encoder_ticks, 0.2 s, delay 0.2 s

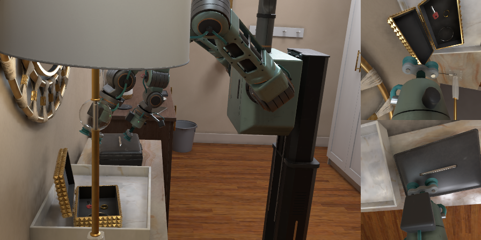R joints 130 -11 17 121 13 22 13, 523 -118 119, 51 6 -86, 9 -100 -1, 40. L joints 139 30 29 106 46 -5 32, 606 325 264, 43 14 -89, -77 57 -28, 40. Torso joints 706. Camera 448 1492 659, -8 -96 -27, -100 7 6
3525,1928,2239,3423,2191,2297,2200,40,3626,2387,2382,3249,2576,1995,2418,40,706

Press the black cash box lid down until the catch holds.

3448,1942,2251,3409,2229,2352,2195,40,3599,2391,2337,3224,2501,2047,2200,40,706
